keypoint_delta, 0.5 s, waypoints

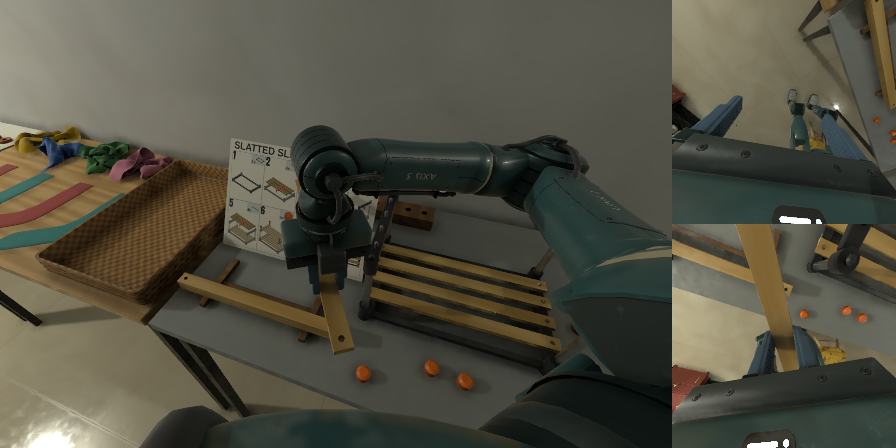R -13 362 264, 0 100 -1, 97 0 22, 27. L -447 263 114, 0 100 0, 90 0 43, 110. Base. Camera 1408, 0 67 74, 100 0 0

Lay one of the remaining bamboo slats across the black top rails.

R538448503513500526487499477 L500500500 B500500500
